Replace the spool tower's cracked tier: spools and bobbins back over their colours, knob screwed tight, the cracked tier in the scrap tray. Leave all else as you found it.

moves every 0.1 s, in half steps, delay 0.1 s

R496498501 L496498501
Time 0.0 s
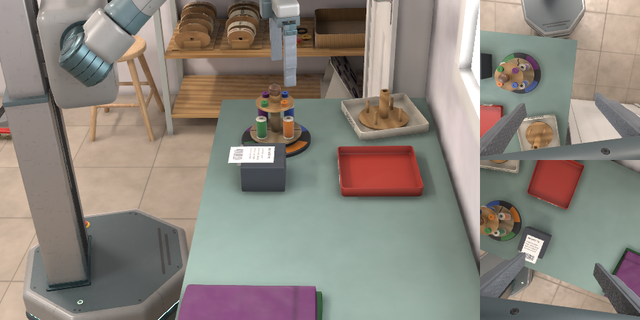C532 R513670608500600500518500402128e470609682 L514675731500600500482500598128e460622795

B501497497
B502489489
B504477479
B507466468
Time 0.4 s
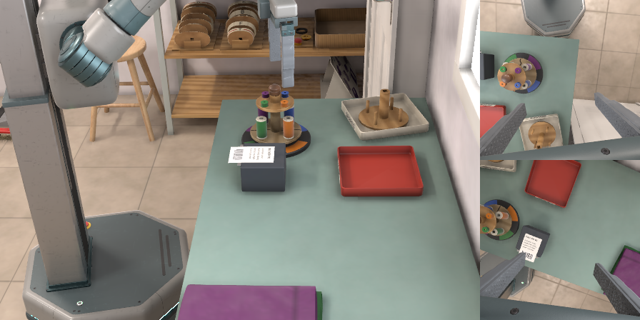C532 R512669604500600499516499401128e471609679 L515675726500600499484501599128e462622793

B509456458
B510447450
B510440444
R496496499 B510436439
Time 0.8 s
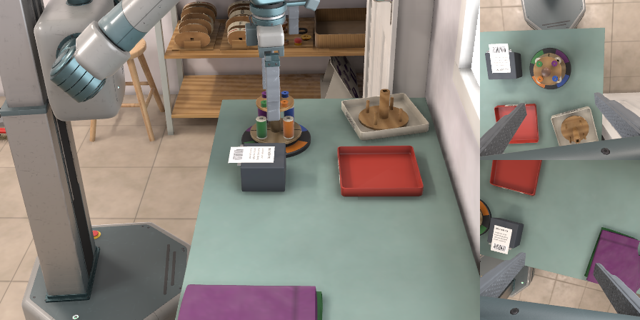C532 R504670567500600500503500400128e472609650 L522676687500600500497500600128e476622764

B510433436
L496496499 B511432435
B511434437
B511438440
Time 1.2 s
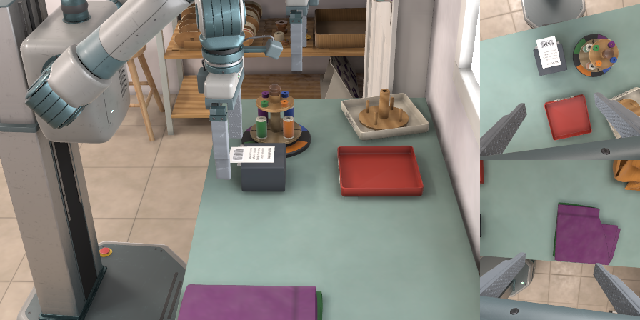C532 R483670516500600500484500401128e468609605 L523675631500600500516500599128e492622716

B510443445
B509450452
B507459461
B505470470
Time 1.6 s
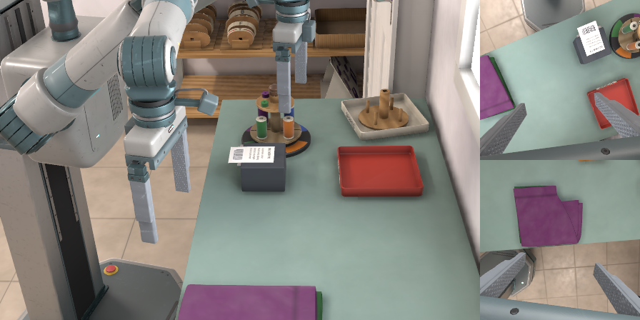C532 R462670481500600501471501404128e457609566 L518675589500600501529499596128e499622672

B504481481
B502492492
hold
hold
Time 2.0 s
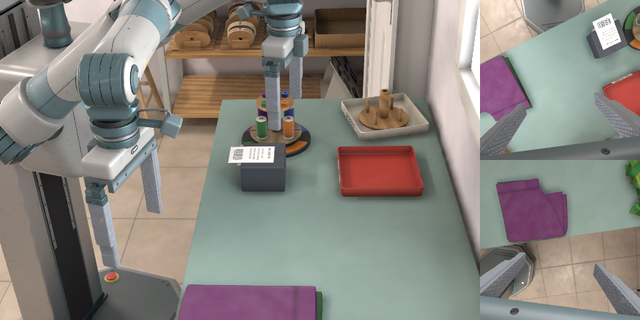C532 R450670467500600501465501406128e451609552 L513675571500600501535499594128e500622655

hold
hold
hold
hold
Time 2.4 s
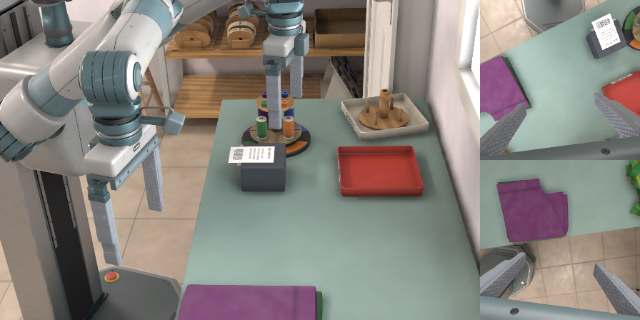C532 R451670467500600500465500406128e451609552 L513675572500600500535500594128e500622655

hold
hold
L497504527500500500460
L496510553500500500460
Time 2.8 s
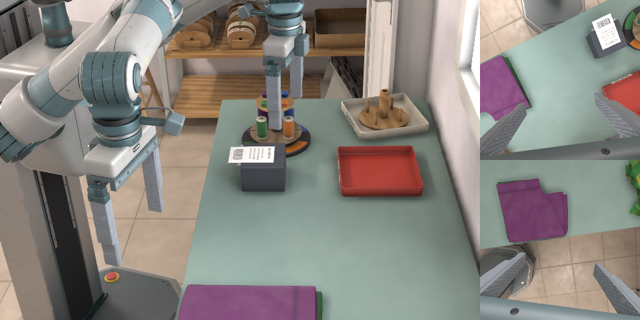C532 R451670467500600500465500406128e451609552 L513675572500600500535500594128e500622655

L496520589500500500460
L495526615500500500462
L495530632e524512630
L495532638e517516636
